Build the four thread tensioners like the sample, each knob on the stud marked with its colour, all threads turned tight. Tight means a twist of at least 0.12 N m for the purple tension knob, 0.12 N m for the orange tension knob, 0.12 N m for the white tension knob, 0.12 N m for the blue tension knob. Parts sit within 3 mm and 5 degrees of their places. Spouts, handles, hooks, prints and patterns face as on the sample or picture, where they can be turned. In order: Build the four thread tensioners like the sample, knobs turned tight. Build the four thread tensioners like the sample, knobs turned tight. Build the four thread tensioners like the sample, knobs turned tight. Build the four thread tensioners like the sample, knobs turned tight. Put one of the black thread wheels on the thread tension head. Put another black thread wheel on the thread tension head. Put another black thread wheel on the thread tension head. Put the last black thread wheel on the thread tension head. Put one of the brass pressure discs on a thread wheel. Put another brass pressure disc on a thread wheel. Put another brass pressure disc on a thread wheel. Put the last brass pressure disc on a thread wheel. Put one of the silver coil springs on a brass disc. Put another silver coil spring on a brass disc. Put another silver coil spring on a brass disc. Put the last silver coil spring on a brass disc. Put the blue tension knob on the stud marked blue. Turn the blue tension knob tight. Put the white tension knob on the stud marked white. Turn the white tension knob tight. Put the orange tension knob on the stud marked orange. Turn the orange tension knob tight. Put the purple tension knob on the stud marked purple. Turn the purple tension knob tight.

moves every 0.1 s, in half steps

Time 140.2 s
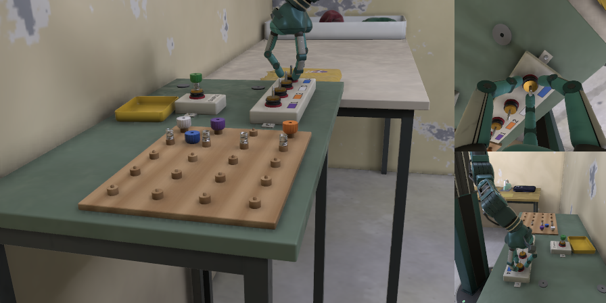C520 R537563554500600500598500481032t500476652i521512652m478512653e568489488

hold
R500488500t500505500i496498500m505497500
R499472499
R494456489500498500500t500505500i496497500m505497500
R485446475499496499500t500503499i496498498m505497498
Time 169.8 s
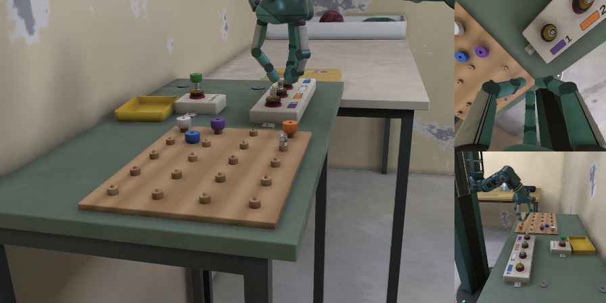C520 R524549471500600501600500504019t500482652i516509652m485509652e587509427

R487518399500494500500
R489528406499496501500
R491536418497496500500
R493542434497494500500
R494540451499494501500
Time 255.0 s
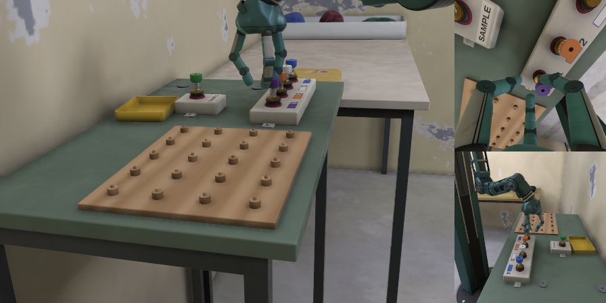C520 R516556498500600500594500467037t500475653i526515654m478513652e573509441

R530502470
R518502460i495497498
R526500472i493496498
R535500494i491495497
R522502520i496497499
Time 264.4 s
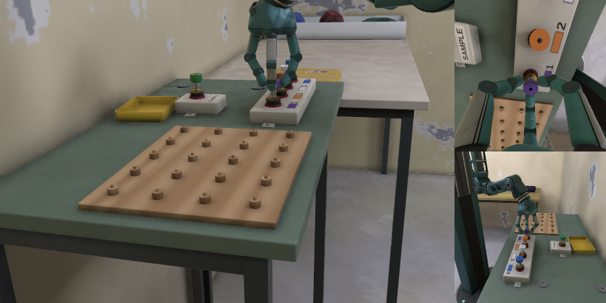C520 R521557498499600500579500439030t500476653i520512652m479512652e577509437

Ri501501500
R500496500t500498500i502501500m498501500
R500484500t500495500i505503500m495503500
R500470500
R500450500
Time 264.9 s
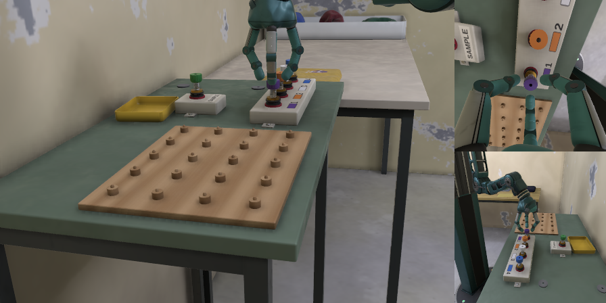C520 R521552498499600500579500439041t500471653i525514652m475515652e577509437

R500434500i502501500
R500428500
R500432500499500499500
R500446500
R501462501
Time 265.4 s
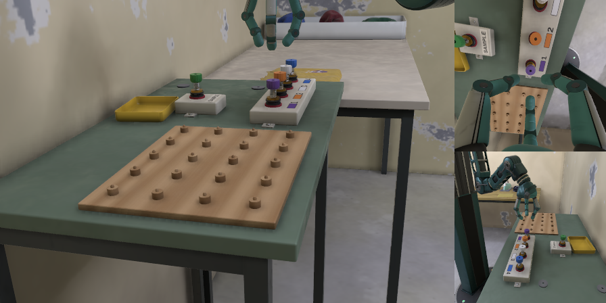C520 R521536498500600500579500439043t500470653i526515652m474515652e573509442

R500480500
R500494500
hold
hold
hold
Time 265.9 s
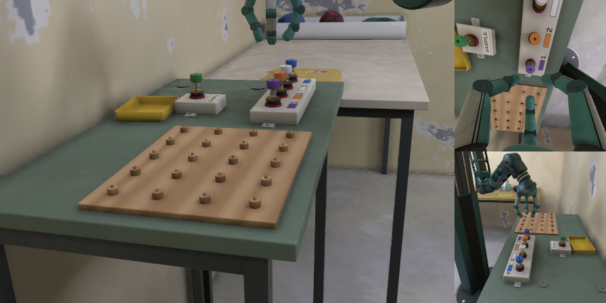C520 R521534498500600500579500439043t500470653i526515652m474515652e572509443

hold
hold
hold
hold
hold
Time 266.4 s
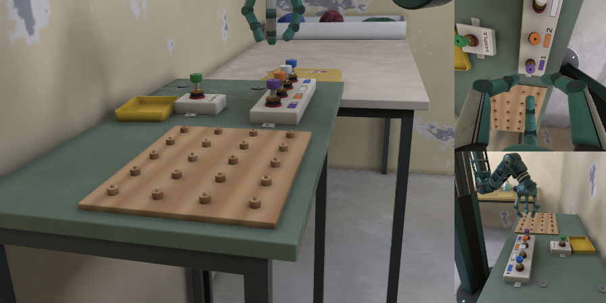C520 R521534498500600500579500439043t500470653i526515652m474515652e572509443

done
